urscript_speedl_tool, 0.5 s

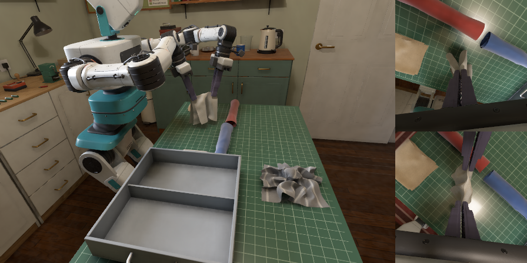R -38 353 926, 28 95 11, 36 0 -93, 4. L 55 353 958, -24 97 -9, 35 0 -94, 3. Base. Camera 508, -3 50 87, 100 5 0

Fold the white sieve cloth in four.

speedl(in_tool([0.047, 0.022, 0.009, 0.22, 0.00, -0.65]), a=5) # right
rq_move(246) # right
speedl(in_tool([0.046, -0.048, -0.019, -0.18, 0.00, -0.66]), a=5) # left
rq_move(246) # left
set_base([0.000, 0.000, 0.000])
